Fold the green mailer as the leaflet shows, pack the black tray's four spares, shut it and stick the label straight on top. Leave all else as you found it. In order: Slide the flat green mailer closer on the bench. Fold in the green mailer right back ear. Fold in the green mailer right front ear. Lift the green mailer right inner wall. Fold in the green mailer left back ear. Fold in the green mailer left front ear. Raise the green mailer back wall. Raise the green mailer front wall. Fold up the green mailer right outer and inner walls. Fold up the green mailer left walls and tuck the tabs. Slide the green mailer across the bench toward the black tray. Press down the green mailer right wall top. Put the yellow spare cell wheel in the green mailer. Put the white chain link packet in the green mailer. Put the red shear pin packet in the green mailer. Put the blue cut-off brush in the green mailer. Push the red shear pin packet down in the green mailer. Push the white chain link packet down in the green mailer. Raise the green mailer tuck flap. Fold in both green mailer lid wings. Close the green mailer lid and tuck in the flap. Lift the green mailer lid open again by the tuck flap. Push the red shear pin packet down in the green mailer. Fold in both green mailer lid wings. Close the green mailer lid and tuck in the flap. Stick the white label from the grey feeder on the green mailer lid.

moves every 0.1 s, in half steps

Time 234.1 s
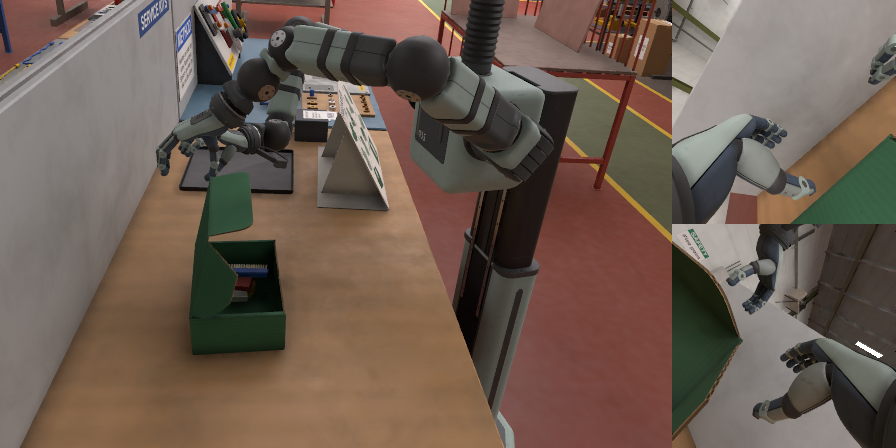C530 R435628529437556446458417464065t513500604i518578605m503578605r490579602e482579614 L440611491487599498598513515067t513500604i517421605m503421605r490420602e531555465

R502498498 L504500498
hold
R502498498
hold
hold
L520508501t500498500i500501500m500502500r500501500
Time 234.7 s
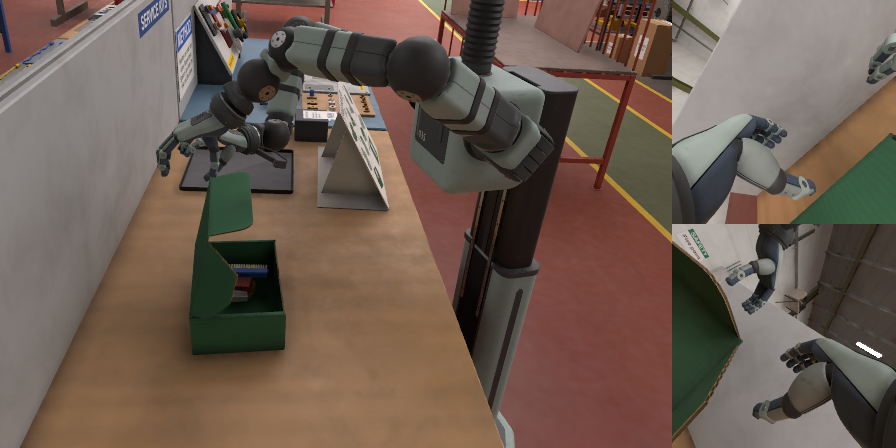C530 R434628529437556446458417464065t513500604i518578605m503578605r490579602e482579614 L440611491487599498598513515067t513500604i517421605m503421605r490420602e531555464

L538520504500500498500t500495500i500505500m500505500r500504500e507508478
L548524507500500496500t500495500m500505500r500504500
L548528507500500496500t500495500i500505500m500505500r500504500
L538530506t500495500i500502500m500501500r500505500
L528532506500500498500t500484499i500508500m500504500
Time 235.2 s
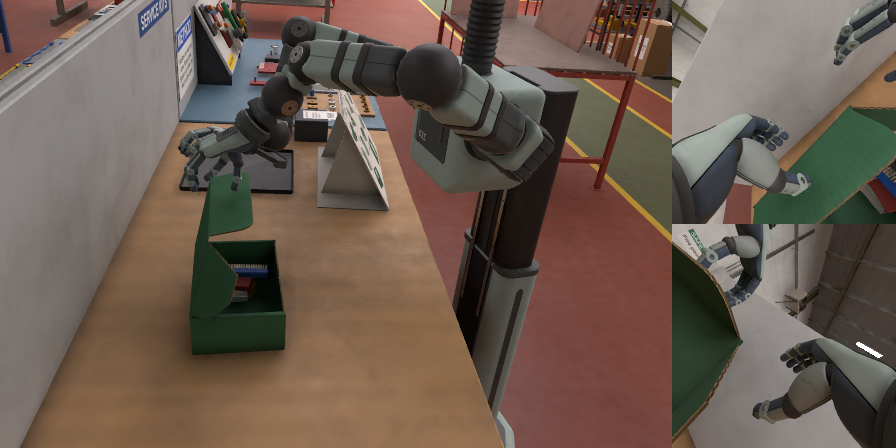C530 R435628529437556446458417464065t513500604i518578605m503578605r490579602e482579614 L451619492489599498598511515053t513493604i517427605m503427605r490426602e534556459

L514534503t500498500i500501500m500501500r500501500
L504536500t500503500m500501500r500501500
L498538498t500508500
L494534498t499507500
L496520498
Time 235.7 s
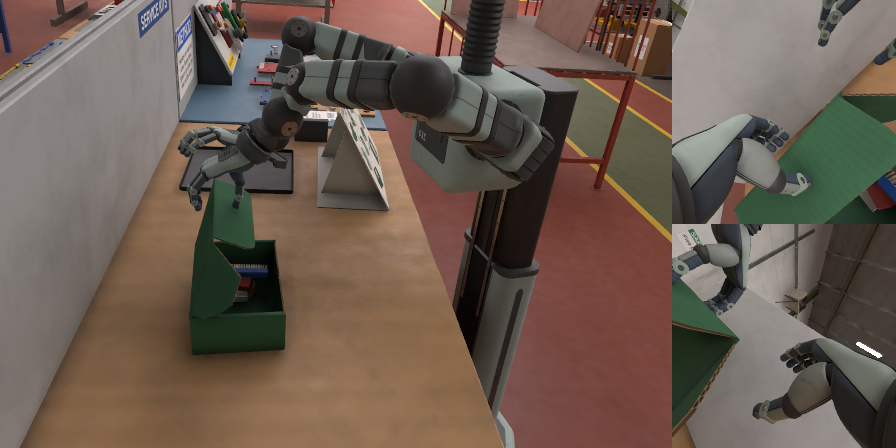C530 R434628529437556446458417464065t513500604i518578605m503578605r490579602e482579613 L451628492490599498598510515054t513495604i517428605m503428605r490428602e532560458

hold
L502502500500500500500
hold
L502504498t500498500i500501500m500502500r500501500
L498516498t500494500i500505500m500505500r500505500
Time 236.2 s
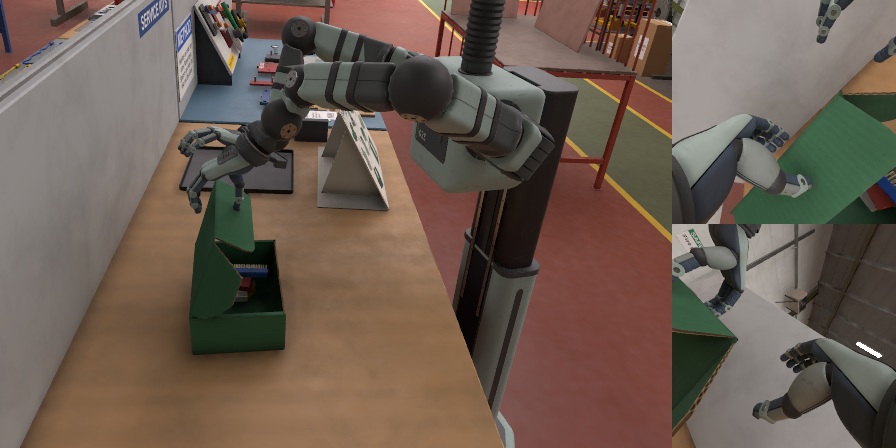C530 R435628529437556446458417464065t513500604i518578605m503578605r490579602e482579613 L450629492490599498598510515054t513495604i517429605m503429605r490428602e531560458

L494528498t500490500i500508500m500508500r500508500
L492528498t500492501i500510500m500505500r500510500
L492524498t500501500i500505500m500505500r500505500
L492518498t500500501i500501500m500501500r500505500
L492514498t500493500i500501500m500501500
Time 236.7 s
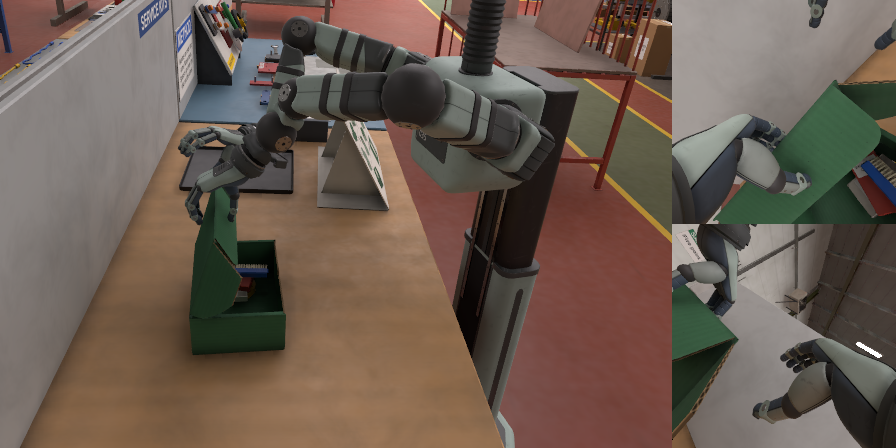C530 R435628529437556446458417464065t513500604i518578605m503578605r490579602e482579613 L448635492490600498598510515044t512493605i517437605m503436605r490439602e529563459

L494510498t501490499i500502499
L496508498t501490499m500501499
Lt501491499i500503499m500503499r500501500
Lr500503500
Li500502500m500502500
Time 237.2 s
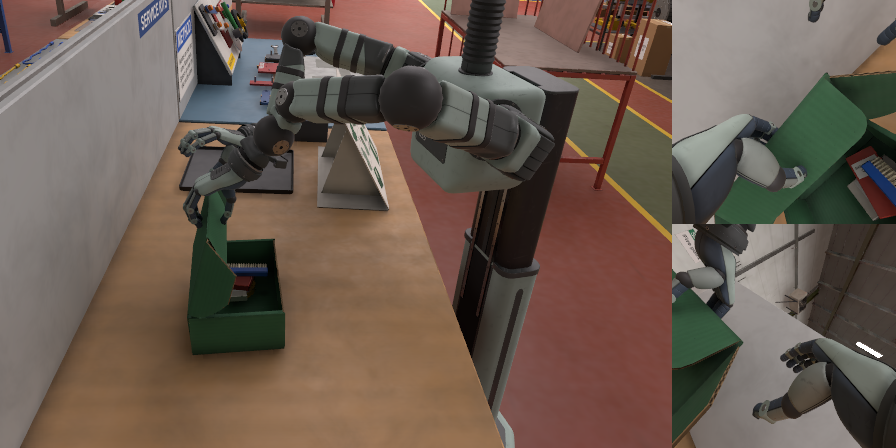C530 R435628529437556446458417464065t513500604i518578605m503578605r490579602e482579613 L447636492490599498598510515031t513483604i517441604m503439604r490442602e528564459

Lt500497500
hold
R502500500
L500502500
L498502500
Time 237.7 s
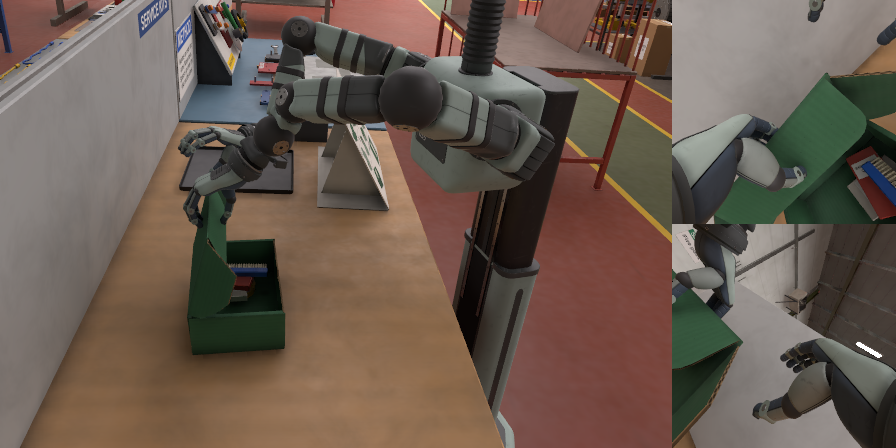C530 R435628529437556446458417464065t513500604i518578605m503578605r490579602e482579613 L447636492490599498598510515030t513484604i517442604m503439605r490443602e528564459

L496504498
hold
hold
hold
R508506494504500496500t500497500i500503500m500503500r500503500 L506488500t500498500i500499500m500499500r500499500
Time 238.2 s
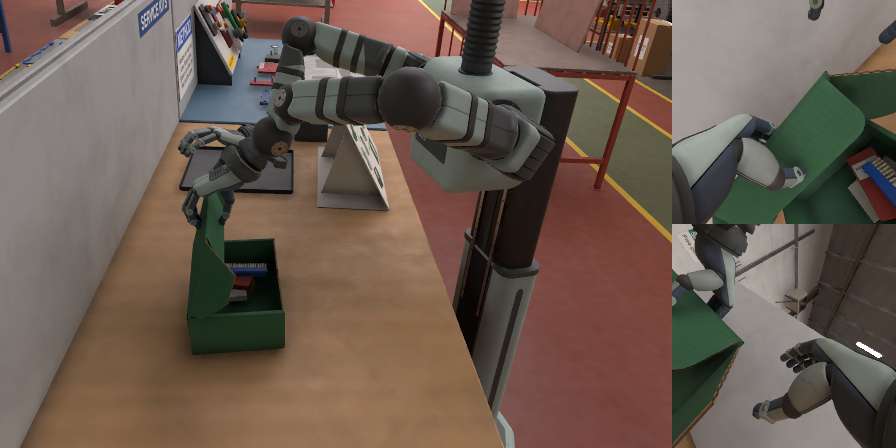C530 R435628529437556446458417463065t513500604i518578606m503578605r490579602e482579613 L447636492490599498598510515030t513483604i517442604m503439605r490443602e528565459

R513514489507502490500t500494500i500506500m500506500r500506500 L512474501t500506501i500491502m500491501r500490501e506494494
R517514487509504490500i500506500 L512460499t500517501i500482502m500481501r500484501
R517512487509502490500 L510448493t500520500i500480500m500479500r500481500
R512506493 L511440485500502502500t500517499i500483499r500484499
R506502498502500498500 L510440475502504508500t499511498r500488498
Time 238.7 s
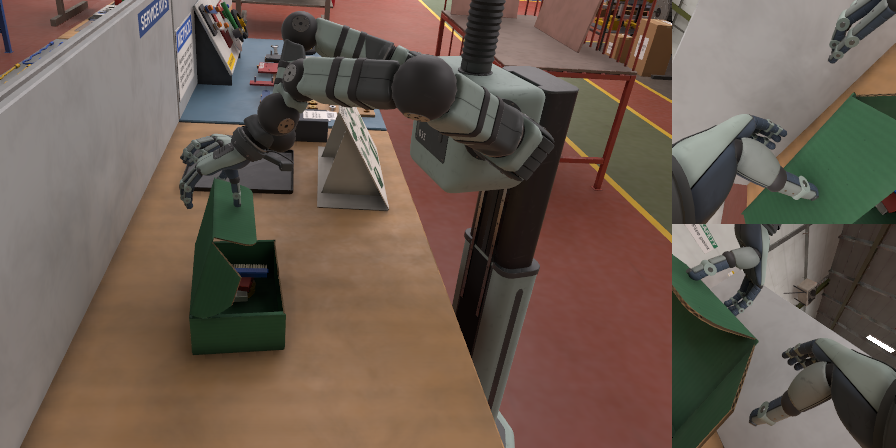C530 R438632526441564451451423459077t512494604i518585605m503584605r490585602e483576612 L449624489488599498598512514076t513506604i517418606m503417605r490420603e532560457

L509456454503510518500t500503499
R502498500 L510476434502516526500t500499500m500499500
L513490425502520530500r500499500
L511496424504520530500t500498501e573560418
L510500426504520530500
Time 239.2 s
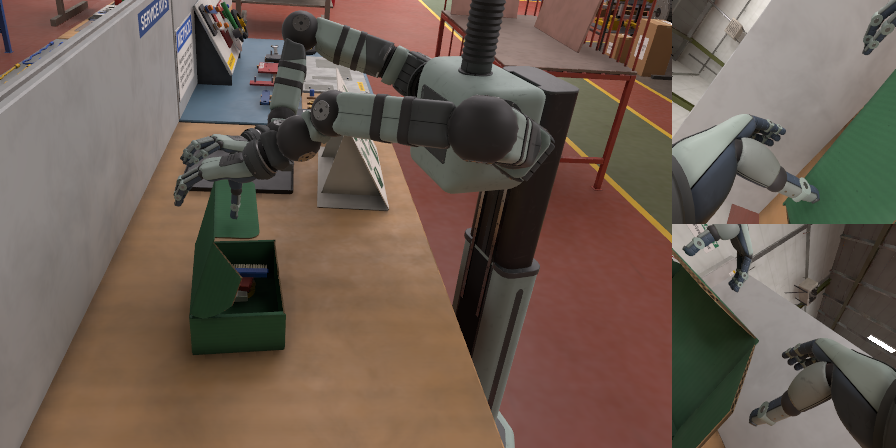C530 R438632526441564451451423459077t512494604i518585606m503584605r490585602e483575612 L450618471464593505593536500078t513507604i517415605m503416605r490415602e550566438

L508498428502520532500
L508500432502520532500
L508506432504520532500
L508516432504520532500
L506528432502520532500
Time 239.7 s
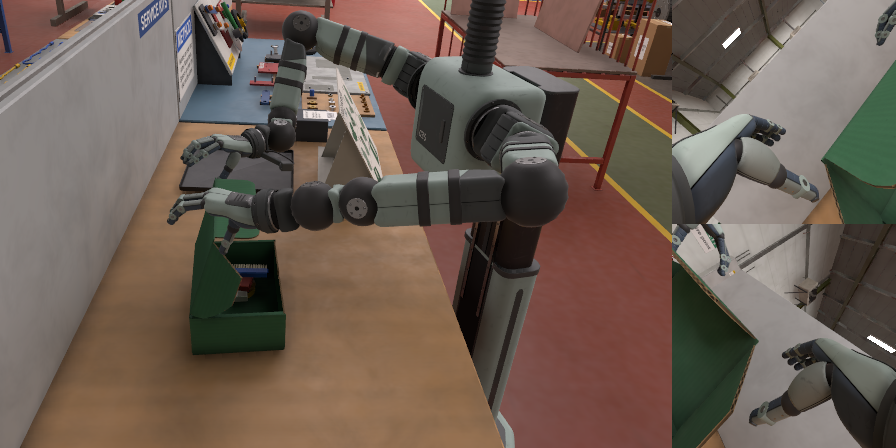C530 R438632526441564451451423459077t512494604i518585606m503584605r490585602e483575612 L451621452440578517577562485077t513506605i517415605m503416605r490415602e567583426

L504540436502520532500
L503546446502518530500
L505544484501512522500
L507536520501506512500
L505518524502502506500
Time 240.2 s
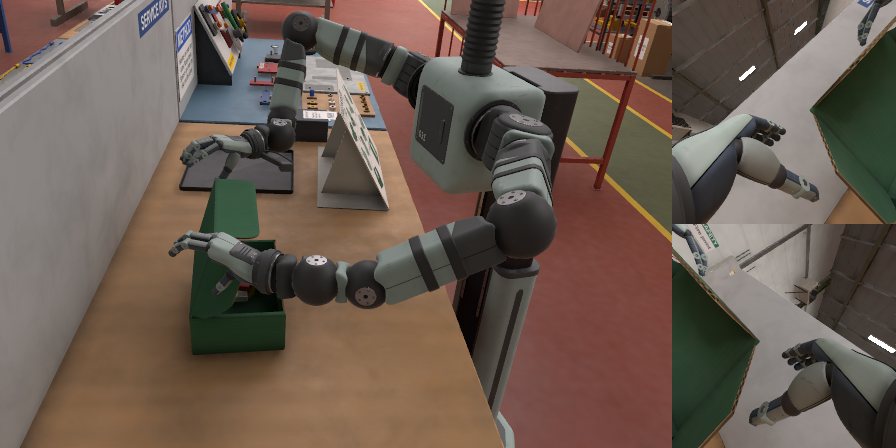C530 R438632526441564451451423459077t512494604i518585606m503584605r490585602e483575612 L452632445429565526561576478077t513505605i517415605m503416605r490415602e566594425

hold
hold
L502498502
hold
hold
R502500504 L500498504
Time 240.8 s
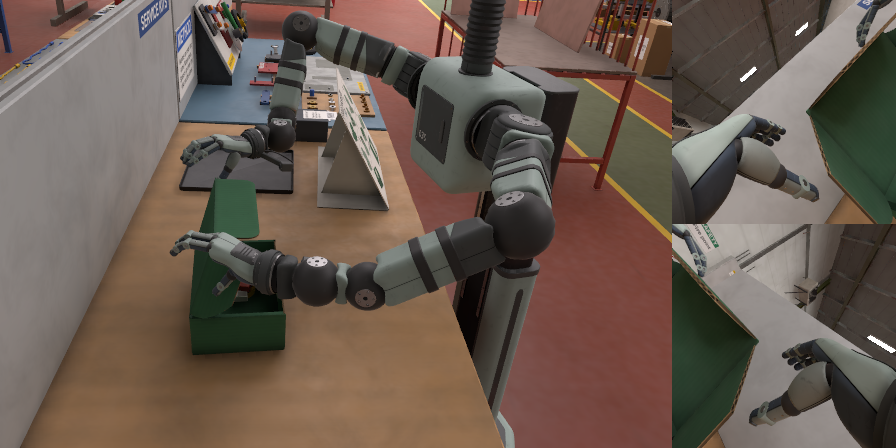C530 R438632526441564451451423459077t512494604i518585606m503584605r490585602e483575612 L452632446428564526561577478077t513505605i517415605m503416605r490415602e565595425

L500498506
hold
R502498504 L502498504
hold
hold
R519502487 L513500525500502500500
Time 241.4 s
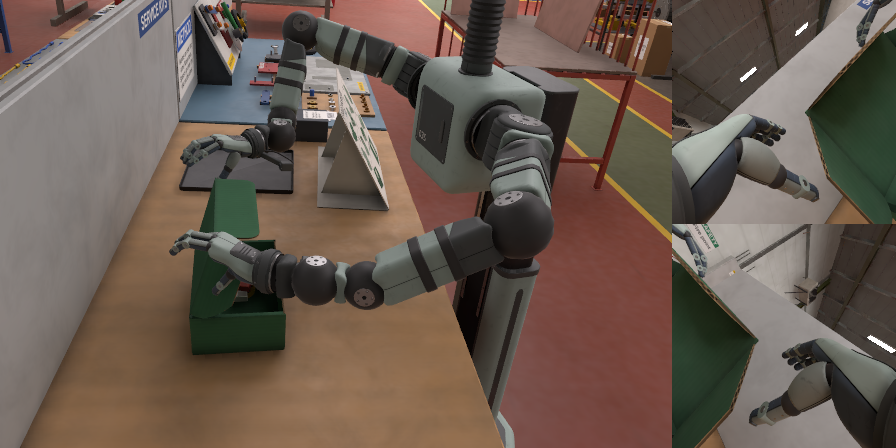C530 R438632526441564451451423459077t512494604i518585606m503584605r490585602e483575612 L451632446428564526561577478077t513505605i517415605m503416605r490415602e565595426

R536506470 L519504547498506500500
R541510456502488498500 L519506557498516498500
R535510452502476498500 L515508559498526496500
R535510456502470498500e497506486 L517512557498530496500
R540518464502468496500 L523518547498530496500
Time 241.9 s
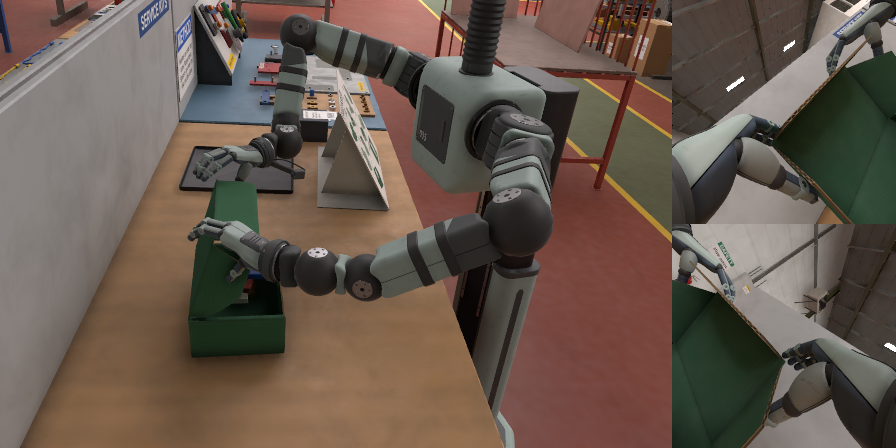C530 R447635515449566444456425451077t508494604i518585606m503584605r490585602e482576605 L456634461435567537557575466078t511506604i517415605m503416605r490415602e564594426

R545530483502474496500t506500501 L536528532498526496500e502514502
R548540497504480496500t507500501 L545538519498520496500t504499500
R550548501508484492500t510499501 L545548515495516490500
R546550503515486489500t513499501i500499500 L543556517489512481500t504499500i502508503
R540544500525494481500t517497500 L537546514482504473500i503516506
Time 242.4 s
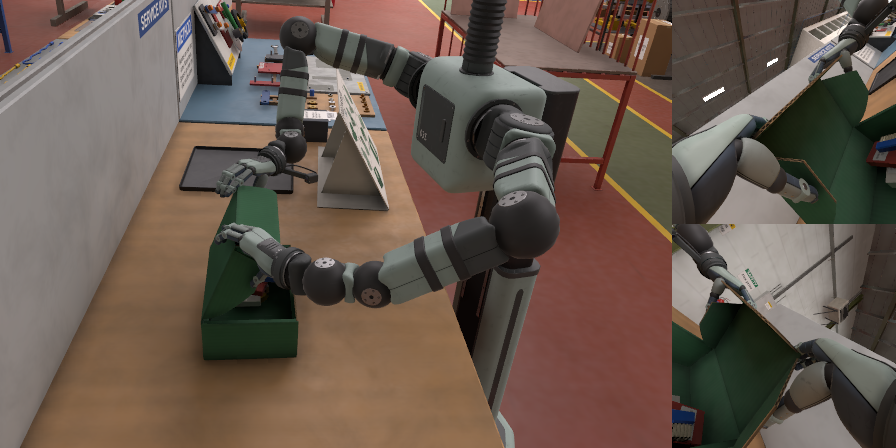C530 R458641514463571441463430439077t501499604i516593602m503584605r490585602e481577605 L466640465445571545554570454081t512506604i512398597m503416605r490415602e567594425

R536534498531502476500t513502502i501494502m500497500r500497500 L531536512478498465500i505524509
R536524496535506476500t511502502i502491504 L527530510474494462500i507530511
R534518498535508476500t510501502 L528526508472492460500t502498501i507533511
R532510500535510476500i502492503 L532524508472490460500i506535510
R532504502537512476500e541432450 L532524508472490460500i504538509
